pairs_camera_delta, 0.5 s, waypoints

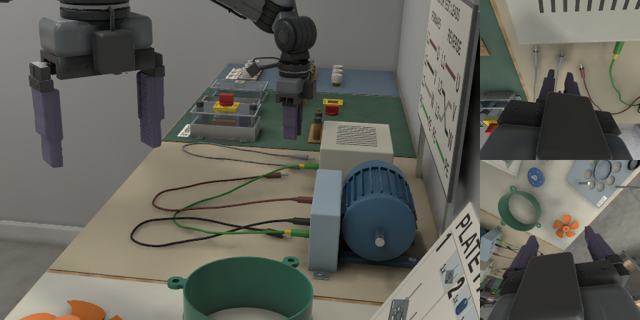R -135 -18 643, -2 94 35, -81 19 -55, 94. L 113 -62 1395, 0 94 34, -37 31 -87, 23. Base. Camera 513, 1 -94 -35

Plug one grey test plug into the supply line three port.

R: position x=+0 y=+0 z=+0 | L: position x=-1 y=+67 z=+25 rotation rx=+0.2 ry=+0.0 rz=-0.3 | base forward=+0 left=+0 turn_left=+0.0
